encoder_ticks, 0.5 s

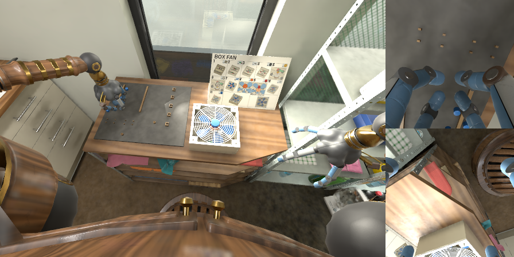R joints -69 -55 90 144 73 -109 -75, 366 -419 213, 9 15 -99, -25 96 12, 195, tips 0 -110 179, 109 0 179, 0 109 179, -109 0 179. L joints 69 89 -114 99 85 -66 -1, 621 482 94, 0 0 -100, -84 53 0, 29, tips 0 25 179, 24 0 179, 0 -24 179, -24 0 179. Torso joints 414. Base. Head 6 60. Camera 101 7 821, 49 5 -87, 10 -100 0
1259,1420,3072,3684,2879,809,1197,195,0,-110,179,109,0,179,0,109,179,-109,0,179,2833,3059,751,3176,3014,1293,2037,29,0,25,179,24,0,179,0,-24,179,-24,0,179,414,0,0,2048,2112,2733

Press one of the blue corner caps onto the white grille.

1258,1419,3074,3684,2880,809,1198,195,0,-110,179,109,0,179,0,109,179,-109,0,179,2859,3037,747,3037,3051,1305,1898,30,0,25,179,25,0,179,0,-25,179,-25,0,179,413,0,0,2048,2110,2733
